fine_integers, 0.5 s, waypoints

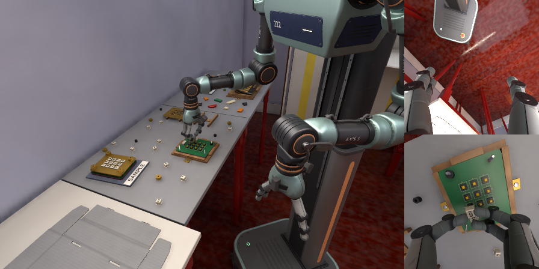R 361 -281 50, 0 0 -100, 83 55 0, 6, tips 0 -14 130, 12 11 131, -12 6 130. L 263 250 115, 0 0 -100, -21 98 0, 126, tips 0 75 145, 12 -74 147, -12 -74 147. Base. Camera 546 602 621, -21 -82 -53, -96 28 -6
36072,-28053,4982,-14854,-27679,43,615,0,-1448,12988,1152,1140,13131,-1151,615,12979,26280,24986,11517,3351,-31232,-30,12610,0,7514,14544,1151,-7409,14653,-1152,-7409,14653,0,0,0

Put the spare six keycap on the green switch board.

36001,-28047,4414,-14885,-27693,35,0,0,-1162,12812,1151,706,12902,-1152,599,12977,26264,24991,11524,3348,-31230,-36,12610,0,7515,14544,1151,-7410,14652,-1152,-7410,14652,2,17,1
